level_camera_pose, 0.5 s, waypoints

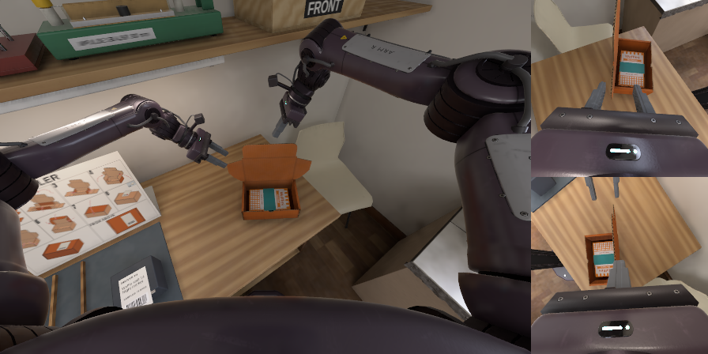R 37 380 489, -42 91 -3, -5 1 100, 0. L -152 466 452, 71 70 4, 5 0 -100, 50. Base. Head 0 52. Camera 705, 0 79 62, 100 0 0
R509595372458591497495501600000 L462617363571570504505500400050 B500500500 E500500

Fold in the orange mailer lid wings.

R507595376458591498495500600000 L463617366571571504506500400050 B500499500 E498500
